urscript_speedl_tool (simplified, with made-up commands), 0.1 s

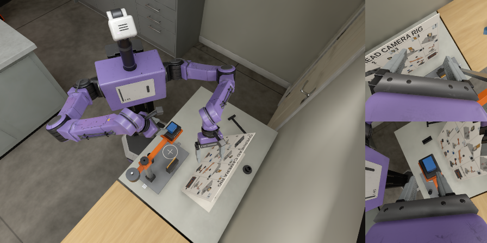R -57 755 380, 45 82 35, 61 1 -79, 50. L 165 824 273, 11 84 -52, -98 1 -20, 94. Base. Camera 1166, 5 88 47, 100 -5 0

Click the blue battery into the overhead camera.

right: speedl(in_tool([-0.059, -0.040, -0.034, -0.36, -0.05, 0.64]), a=5)
right: rq_move(11)
left: speedl(in_tool([0.000, 0.000, 0.000, 0.00, 0.00, 0.00]), a=5)
left: rq_move(1)
set_base([0.000, 0.000, 0.00])
